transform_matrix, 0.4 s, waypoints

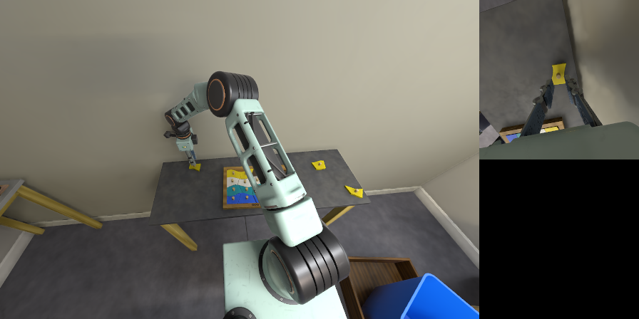R 553 318 72, 3 0 -100, 100 0 3, 28. Base. Camera -5 127 741, 62 -6 -78, -10 -99 0
matrix: 0.000 0.999 0.032 0.553 1.000 0.000 0.002 0.318 0.002 0.032 -0.999 0.072; gripper: 0.028
base: 0.000 0.000 0.000

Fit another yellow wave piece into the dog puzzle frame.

matrix: -0.002 0.999 0.032 0.553 1.000 0.002 0.003 0.319 0.003 0.032 -0.999 0.055
